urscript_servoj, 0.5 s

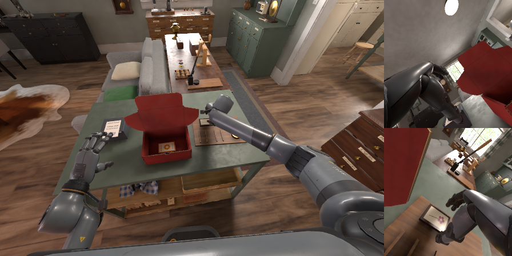R joints 41 36 -52 81 25 -56 53, 690 -148 60, 2 2 -100, 100 3 3, 72, tips 17 2 124, 28 91 125, 6 91 124, -17 91 121. L joints -46 17 -2 130 -30 11 45, 425 290 192, 82 -12 -57, -56 8 -82, 96, tips 17 13 122, 29 -106 123, 6 -107 125, -18 -107 121. Torso joints 699. Base. Head -4 50. Camera 128 -5 649, 64 -4 -77, -7 -100 0
servoj([0.7123, 0.6326, -0.9085, 1.4185, 0.4430, -0.9791, 0.9256]) # right
rq_move(63) # right
set_thumb([0.017, 0.002, 0.124]) # right
set_index([0.028, 0.091, 0.125]) # right
set_middle([0.006, 0.091, 0.124]) # right
set_ring([-0.017, 0.091, 0.121]) # right
servoj([-0.7965, 0.2978, -0.0397, 2.2745, -0.5150, 0.2002, 0.7872]) # left
rq_move(0) # left
set_thumb([0.017, 0.013, 0.122]) # left
set_index([0.029, -0.106, 0.123]) # left
set_middle([0.006, -0.107, 0.125]) # left
set_ring([-0.018, -0.107, 0.121]) # left
set_torso([0.699])
set_base([0.000, 0.000, 0.0000])
set_head([-0.0695, 0.8732])

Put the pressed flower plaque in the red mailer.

servoj([0.7056, 0.6089, -0.9191, 1.3752, 0.4173, -0.9451, 0.9334]) # right
rq_move(62) # right
set_thumb([0.017, 0.003, 0.124]) # right
set_middle([0.006, 0.092, 0.124]) # right
set_base([0.000, 0.000, 0.0001])
